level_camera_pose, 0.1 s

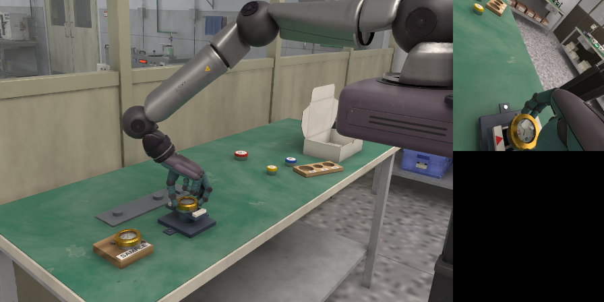R -82 436 926, 1 100 0, 99 -1 16, 46, tips 0 15 123, 27 75 125, 8 78 125, -10 43 56, -22 42 51. Base. Camera 1303, 1 31 95, 100 -4 0
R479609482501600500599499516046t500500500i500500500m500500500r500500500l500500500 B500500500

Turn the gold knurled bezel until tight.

R479609482500600499598500481032t528531493i494484496m498483494
